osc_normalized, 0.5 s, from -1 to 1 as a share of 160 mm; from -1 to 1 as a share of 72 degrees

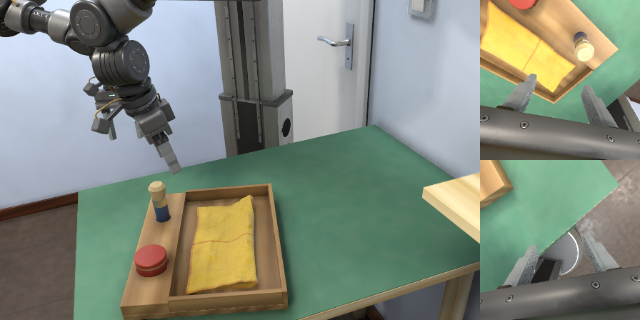R 318 -142 133, 16 15 -98, 31 -94 -9, 70. L 466 132 196, -20 13 -97, -56 -83 0, 70. Camera 1020 665 601, -73 -48 -49, -51 86 -9

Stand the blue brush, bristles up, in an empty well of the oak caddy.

[0.000, 0.000, 0.000, 0.000, 0.000, 0.000, -0.27, -0.004, 0.080, 0.029, 0.000, 0.000, 0.000, -0.26]
